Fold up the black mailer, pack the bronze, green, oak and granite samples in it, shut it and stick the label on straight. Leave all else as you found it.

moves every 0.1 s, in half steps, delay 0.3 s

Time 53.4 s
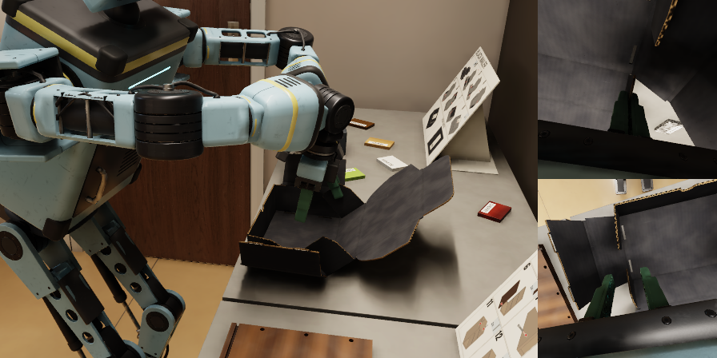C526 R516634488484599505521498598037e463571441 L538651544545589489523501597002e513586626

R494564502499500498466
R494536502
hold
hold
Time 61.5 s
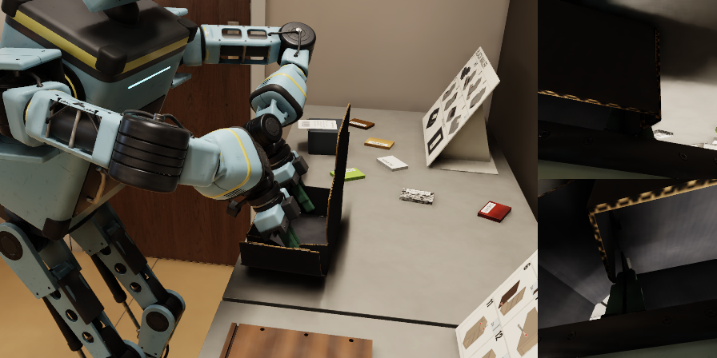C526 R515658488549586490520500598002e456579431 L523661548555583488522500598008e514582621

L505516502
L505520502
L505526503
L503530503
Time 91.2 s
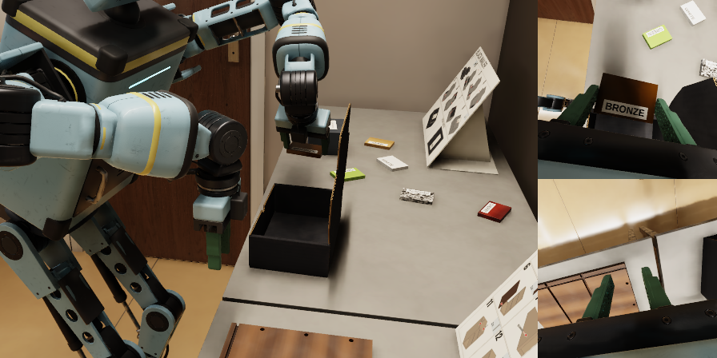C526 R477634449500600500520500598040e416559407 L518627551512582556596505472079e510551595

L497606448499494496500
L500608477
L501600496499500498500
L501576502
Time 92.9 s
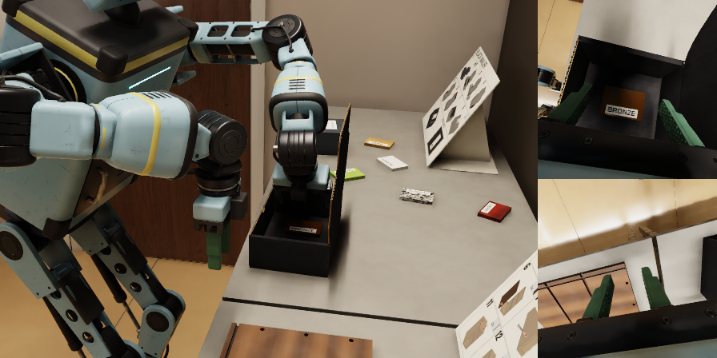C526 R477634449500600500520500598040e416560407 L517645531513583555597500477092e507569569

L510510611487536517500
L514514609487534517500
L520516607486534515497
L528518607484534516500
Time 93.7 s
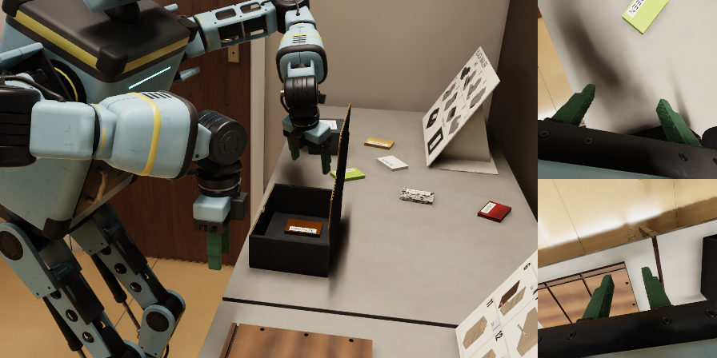C526 R478634449500600500520500598040e416560407 L525644575515595528572509431087e510560626

L571512579480530517500
L581512572480530515500
L582508561481528513500
L550506536490516508500
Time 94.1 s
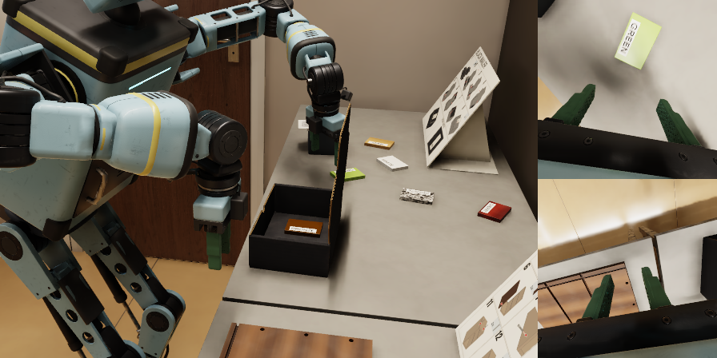C526 R478634449500600500520500598040e416560407 L537647594507599512553506415087e500567651

L517502511497506503500
L501498497
hold
hold
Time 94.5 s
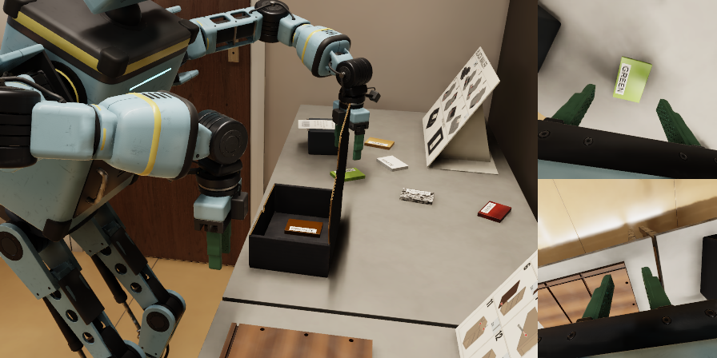C526 R478634449500600500520500598040e416560407 L551649605500600500539500408087e497572656

hold
hold
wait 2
L502528495500502500500
L504558492
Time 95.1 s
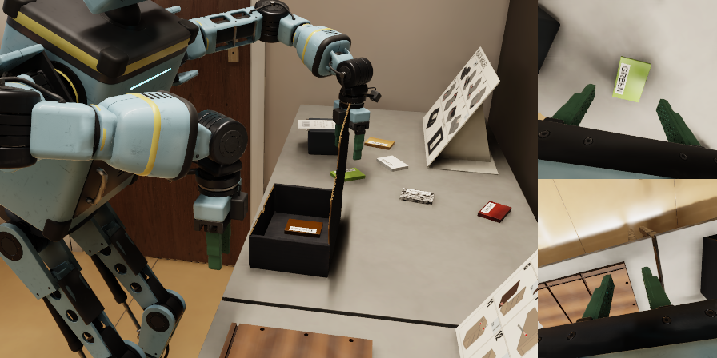C526 R478634449500600500520500598040e416560407 L551648605500600500539500408087e497572656

L502564493500502500500e516518480
L502554495
L502546499
L499540503
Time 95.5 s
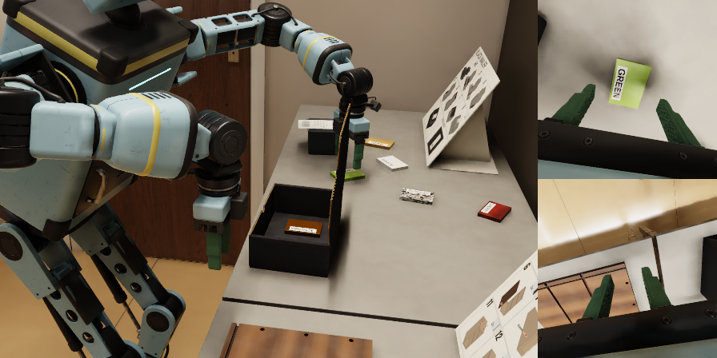C526 R478634449500600500520500598040e416560407 L551658603499600500537500407087e500575653

L500520500
hold
hold
L500500500500500500460
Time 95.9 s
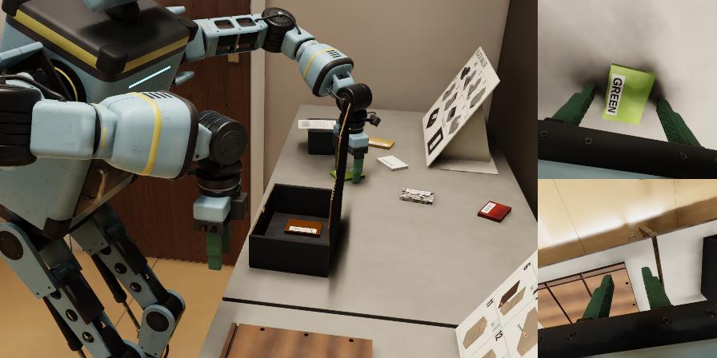C526 R478634449500600500520500598040e416559407 L552665603500600500537500407087e501578651

L500500500500500500460
L500500500500500500460
L500500500500500500460
L500500500500500500460
L500500500500500500490
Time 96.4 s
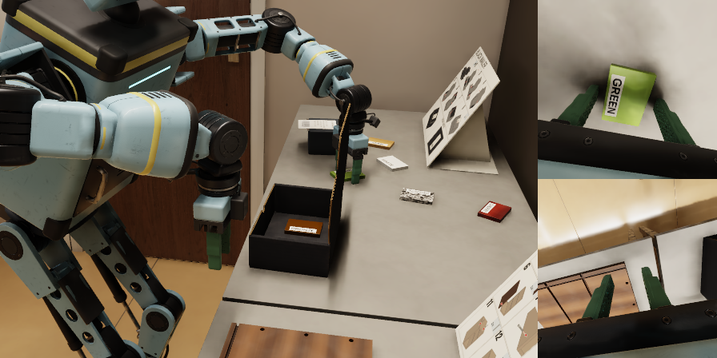C526 R478634449500600500520500598040e416559407 L552666603500600500537500407071e501578651

L500500500500500500490
L500500500500500500490
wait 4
L492452494
L480410484500496500500
L451420462500488500500
L421454440499480503500e495474504
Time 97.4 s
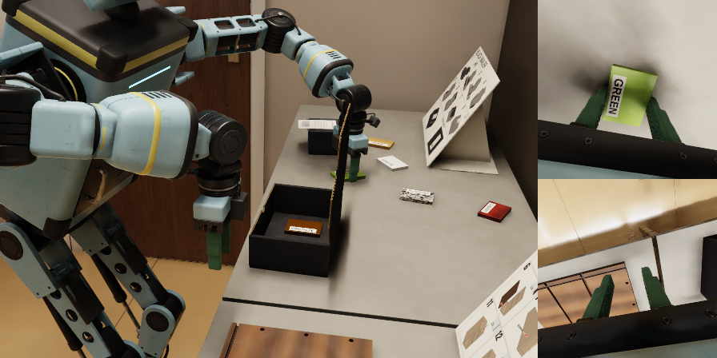C526 R478634449500600500520500598040e416559407 L552666603500600500537500407054e501578651

L415470425499474503500
L422470419500470500500
L429466410500466500500
L438464405501462502500e533470442
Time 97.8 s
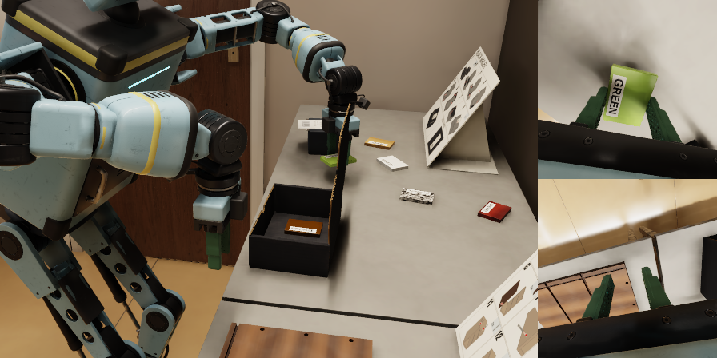C526 R478634449500600500520500598040e416560407 L541651595500600500545500411054e498572655

L449464399503458501500
L460466393503452501500
L469478390501448502500
L478488387501448502500e532484394
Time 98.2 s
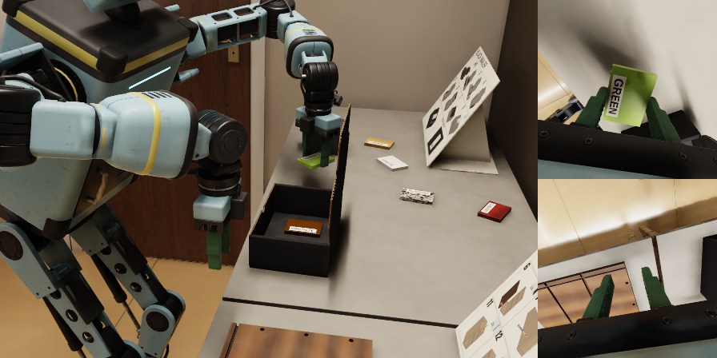C526 R478634449500600500520500598040e416560407 L525644576500600500566500425054e503567647

L488498384500452500500e527488385
L495510386499460496500e519496388
L498542401499470496500
L499570429497478497500
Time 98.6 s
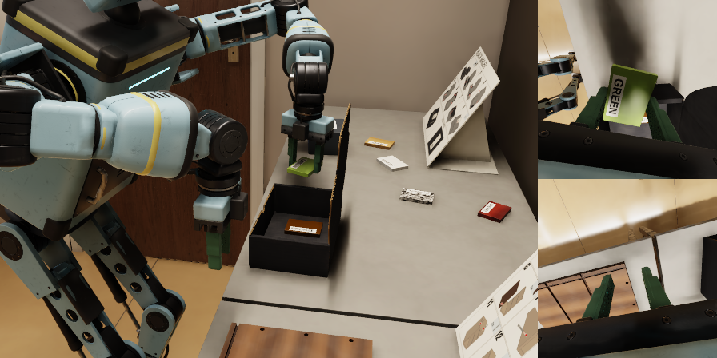C526 R478634449500600500520500598040e416560407 L518638552498600501589502455054e511562625

L500586462497488499500
L501586489499496498500
L503570501e501528485
L501548502497500499514e499508485
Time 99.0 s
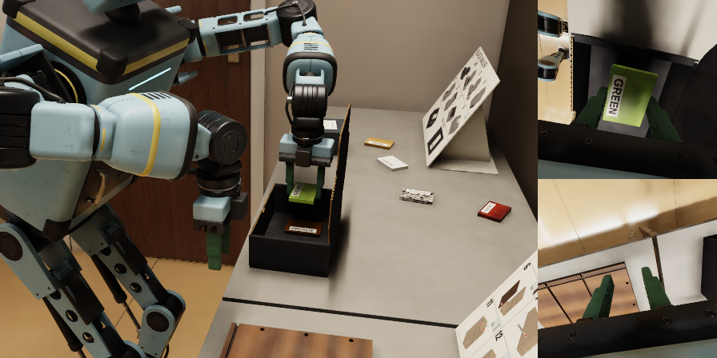C526 R478634449500600500520500598040e416560407 L517647531499600501597501478054e514566603

L501524502e499500492
L499510503
hold
hold
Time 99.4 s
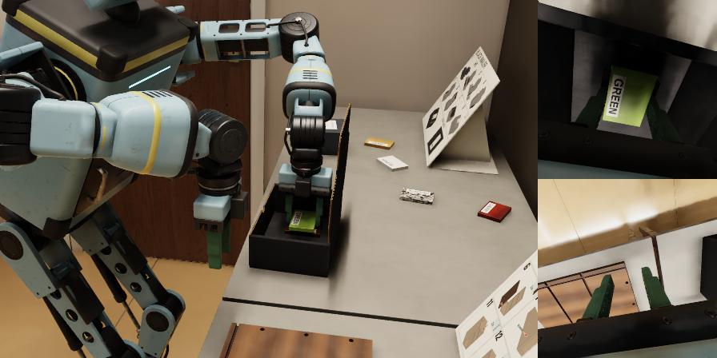C526 R478634449500600500520500598040e416559407 L517661529500600500598500480056e515572598

hold
L500450500
L501400504502500499503
L501382521
L498398545504502501509
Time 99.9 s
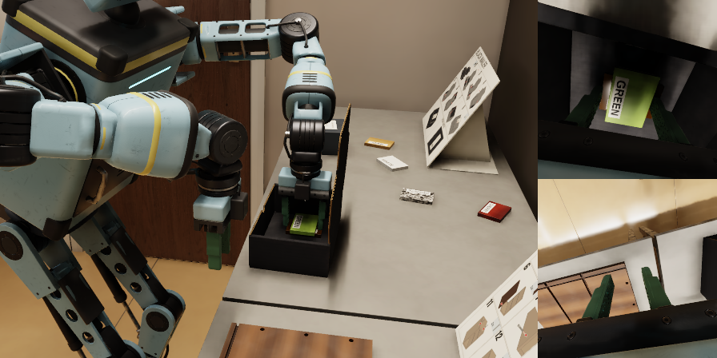C526 R478634449500600500520500598040e416560407 L517663529500600500598500480068e515572598

L501426578507506502500
L503452607509508501507e482462589
L509466619511506501500
L515466619513506500508
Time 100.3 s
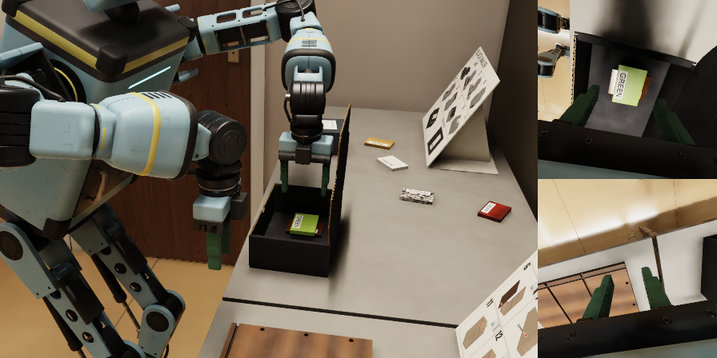C526 R478634449500600500520500598040e416560407 L517641534501600501598500479077e513560606

L527468616512506498500
L539470616511506496508
L551474614511506496500
L560478608512506498508e468504566
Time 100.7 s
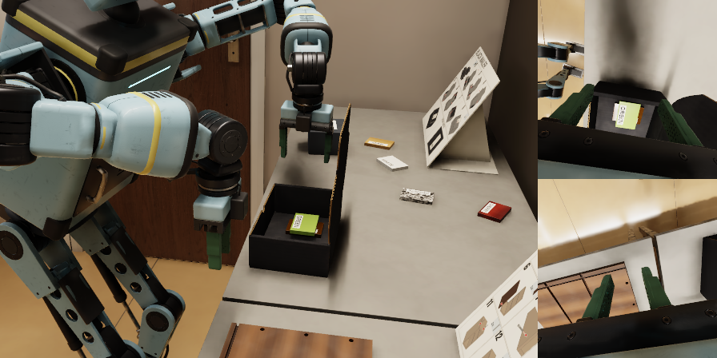C526 R478634449500600500520500598040e416559407 L519631559501600508597501474092e508554627

L566486602511506496500e472510554
L574490599511506494500e477526550
L578496600511504494500
L580500599511504496500
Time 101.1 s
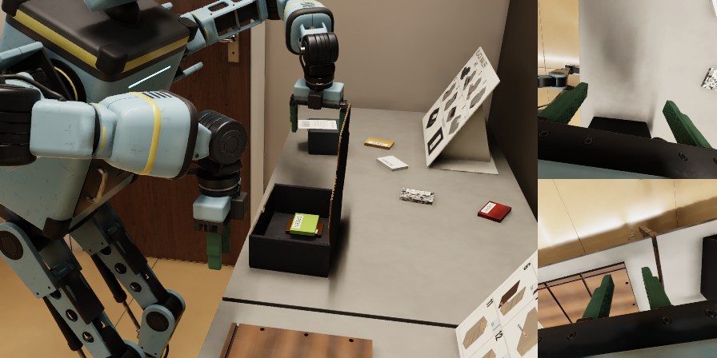C526 R478634449500600500520500598040e416559407 L529625583504599516595501470108e501554645

L579506596509506497500
L579512596509506495500
L578520598509506495500
L577526596511506494500
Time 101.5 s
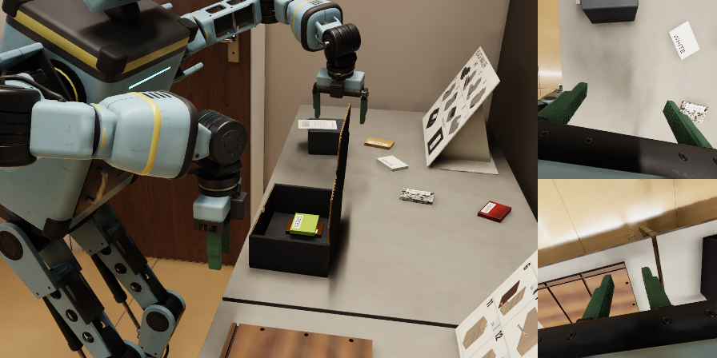C526 R478634449500600500520500598040e416560407 L546624605508597522594500466108e496559654

L573534596511504494500
L566540596509504495500
L560552596509506495500
L551562593509506495500
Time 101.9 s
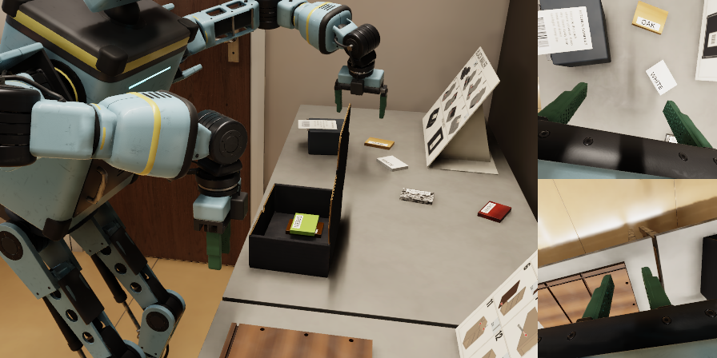C526 R478634449500600500520500598040e416560407 L562628626512595528592500462108e495564657

L544572591509504495500
L537572583509504495500
L521546550508504497500
L508516518
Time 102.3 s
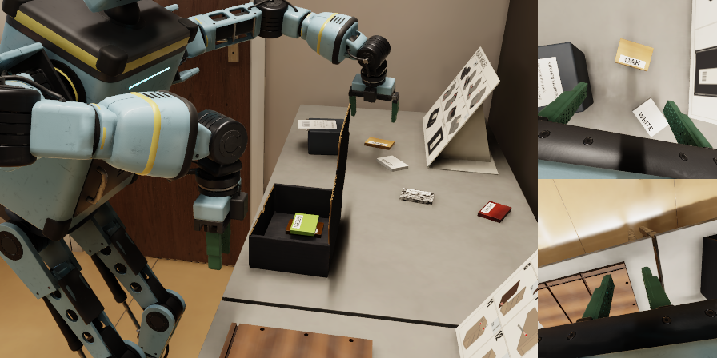C526 R478634449500600500520500598040e416560407 L575639646515593533591500459108e497570656

hold
hold
L510528505
L518556511500502500500
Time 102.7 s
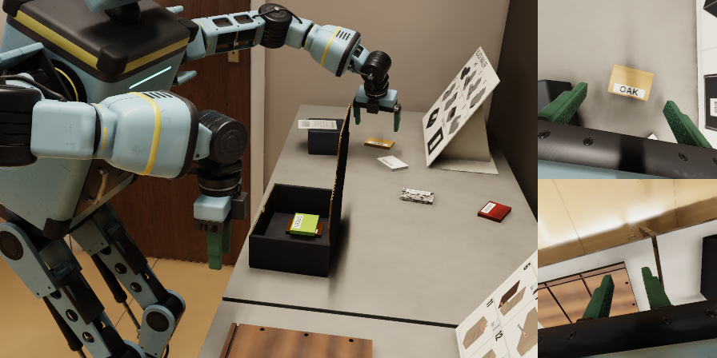C526 R478634449500600500520500598040e416560407 L580649658517591537590501457108e499575655

L517560513500504500500
L513548514
L510540516
L508532512
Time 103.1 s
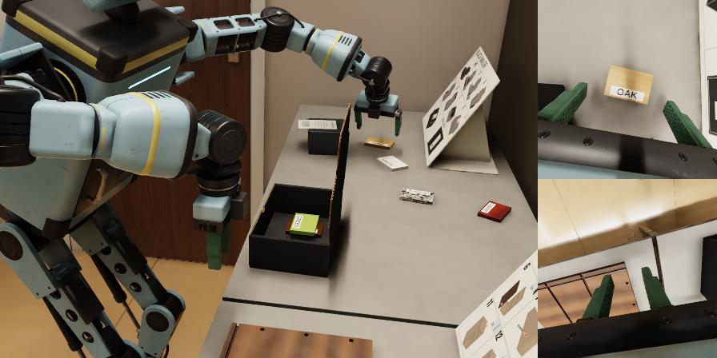C526 R478634449500600500520500598040e416560407 L582655659517591537590501457108e501579652

L504520507
hold
hold
L500498500500500500460
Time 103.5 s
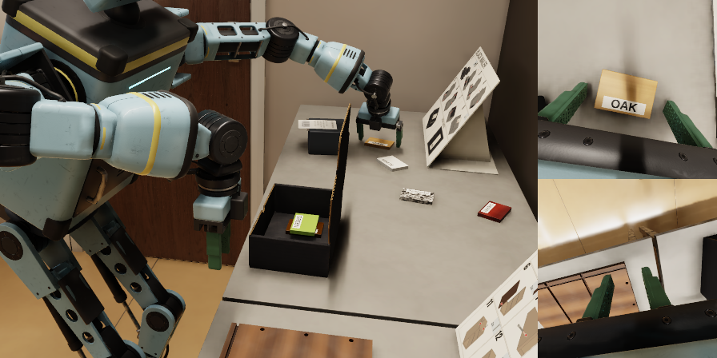C526 R478634449500600500520500598040e416560407 L584664662518591537590501456108e503585648

L500500500500500500460
L500500500500500500460
L500500500500500500460
L498500501500500500490
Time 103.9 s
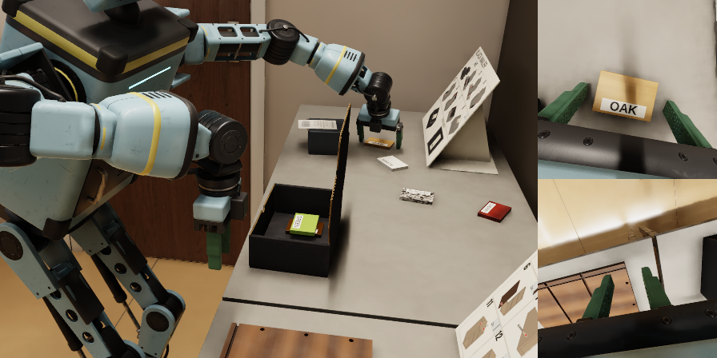C526 R478634449500600500520500598040e416560407 L584665662518591537590500456101e503585648

L500500500500500500490
L500500500500500500490
hold
hold
hold
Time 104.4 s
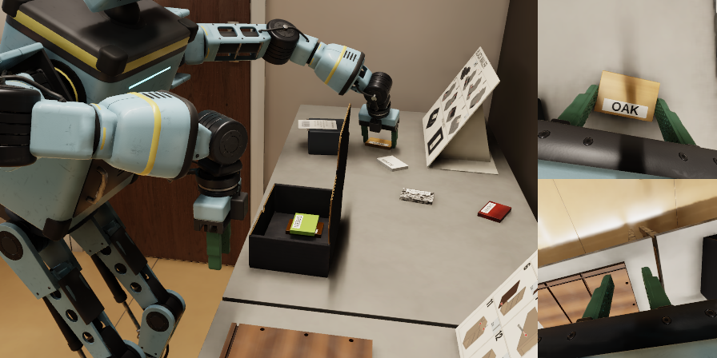C526 R478634449500600500520500598040e416560407 L584665662518591537590500456079e503585648

hold
L494448494
L485400482e476434536
L466392461497498499500e467438547
L446410440498496501500e460462550
L439420428500496500500
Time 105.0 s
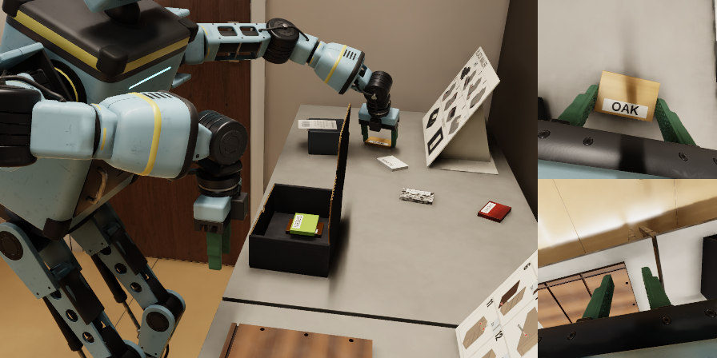C526 R478634449500600500520500598040e416560407 L584661662518591537590500456079e502583650

L441420421500496500500
L440428417498494501500
L441430412
L442432410499496503500e501468491
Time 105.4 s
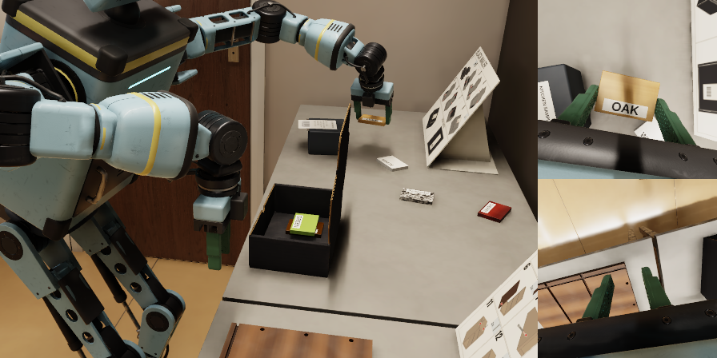C526 R478634449500600500520500598040e416560407 L574640650519591536590499457079e494572659

L445432407501496502500
L446434404501496502500e516462471
L446438402499496503500e519460464
L444440399499494503500e521456457
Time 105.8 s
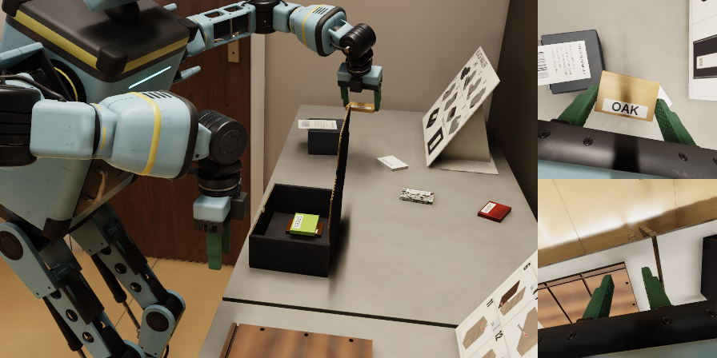C526 R478634449500600500520500598040e416559407 L561624631518592536591498460079e492567661

L446444398e524456447
L446446396501496502500e526460440
L448450395501496502500e526460432
L447454393501496502500e525458424
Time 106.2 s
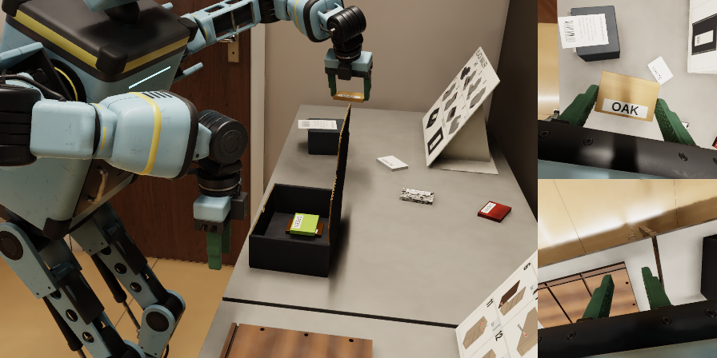C526 R478634449500600500520500598040e416559407 L549611611516592537593499463079e496558653

L449460393e518452418
L449464388498496501500e513450409
L449472388499496503500e504446401
L451480386501496502500e500452394
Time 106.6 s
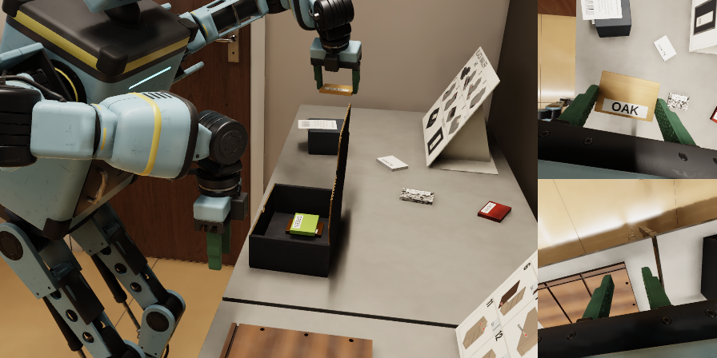C526 R478634449500600500520500598040e416560407 L538600588514592538594500465079e502549639

L453490385500496500500e501470392
L454506385500496500500e497480391
L457518386498496501500e488482390
L461536386498496501500e489498386
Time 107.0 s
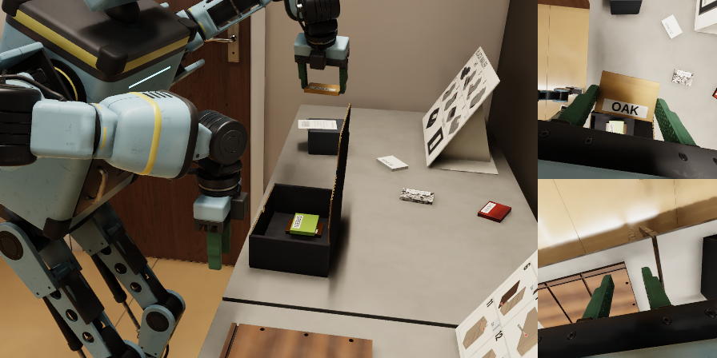C526 R478634449500600500520500598040e416559407 L527593564512592538595501468079e503538618

L466550393500496500500
L474570405500496500500
L481584413499496498500
L489596424499494498500
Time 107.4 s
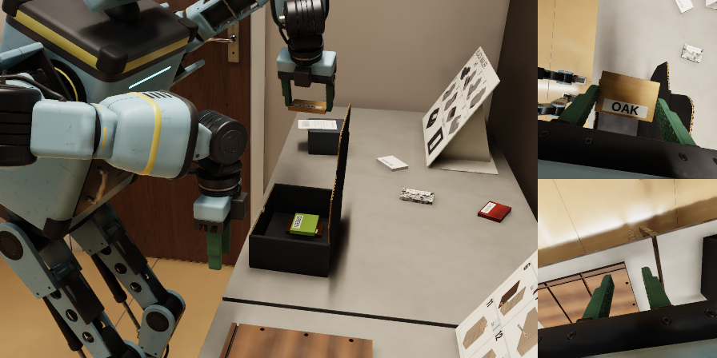C526 R478634449500600500520500598040e416559407 L517597538510592539596501471079e502535592

L494604432499494498500
L500610443499494498500
L503614453499496498500
L504622467497496499500
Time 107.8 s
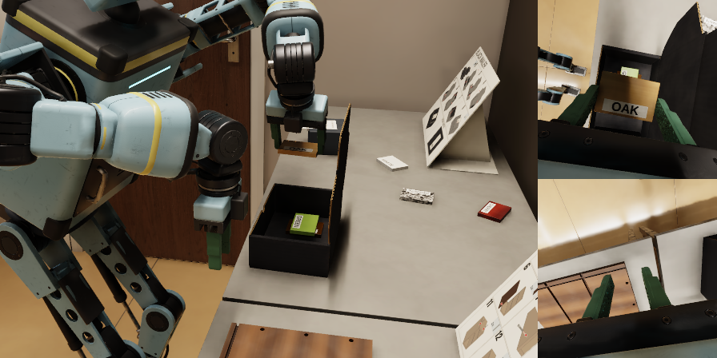C526 R478634449500600500520500598040e416559407 L512615519509591540597502475079e501546571

L504622482
L504614494499500498500
L503600501
L501576502
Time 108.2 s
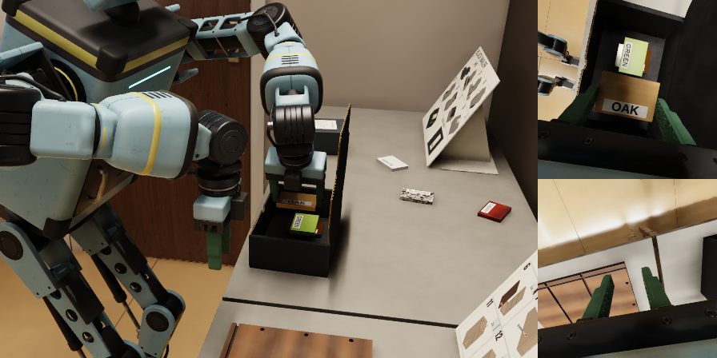C526 R478634449500600500520500598040e416559407 L512639508508591540598501479079e499563558

L500552500500500500514e500548500
L503526501
hold
L501508504502500499500
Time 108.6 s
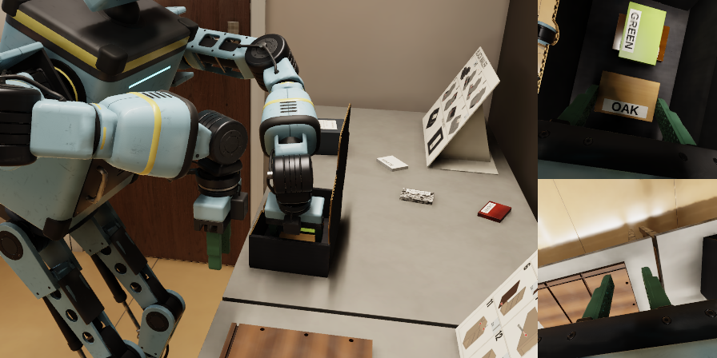C526 R478634449500600500520500598040e416559407 L512661507508591540598500480079e498578553

hold
hold
hold
L502454506
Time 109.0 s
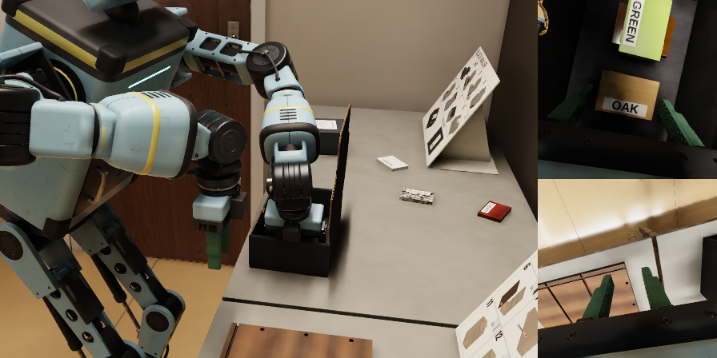C526 R477634449500600500520500598040e416559407 L512663506508592539598500480093e499581554

L503402508
L503378520502506499500
L498392543501514504500
L499424577502526506500
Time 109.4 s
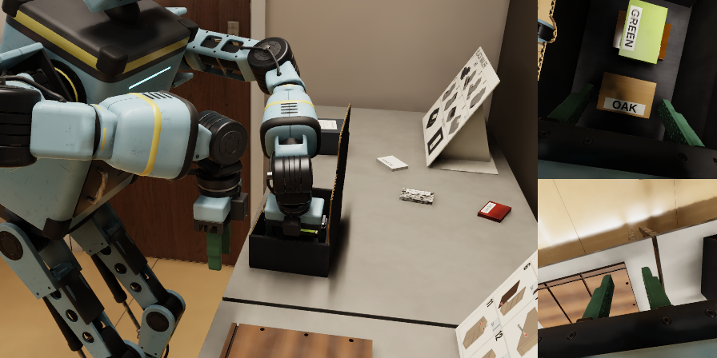C526 R478634449500600500520500598040e416560407 L513657507508592539598500480093e499579555

L501452603500534506497
L503468615501538508500
L508470618499540509500
L515470619499540509500
